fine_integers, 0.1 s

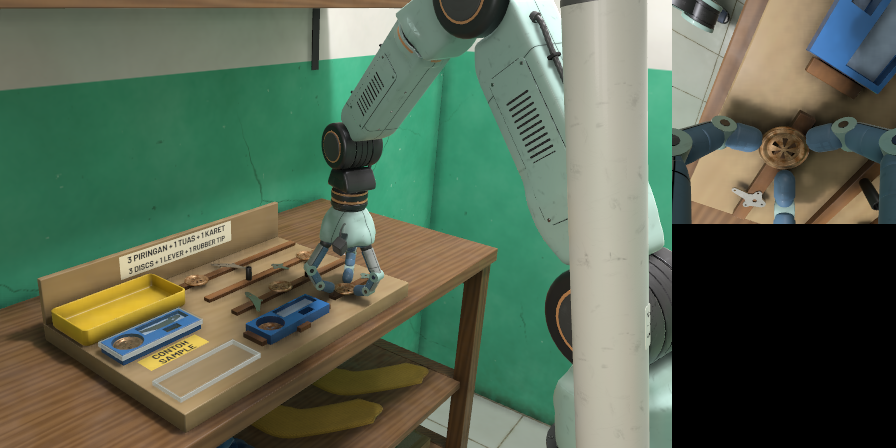R 419 -121 35, 0 0 -100, 100 -1 0, 39, tips 0 -27 133, 24 14 133, -24 14 133. Base. Camera -170 662 515, 58 -74 -35, -78 -63 3
41907,-12143,3543,22261,22125,33,3905,0,-2734,13257,2376,1398,13279,-2369,1429,13301,0,0,0

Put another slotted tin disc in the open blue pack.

41909,-12146,3551,22261,22124,34,1945,0,-2217,13261,1999,1144,13280,-1857,1121,13303,-18,3,1
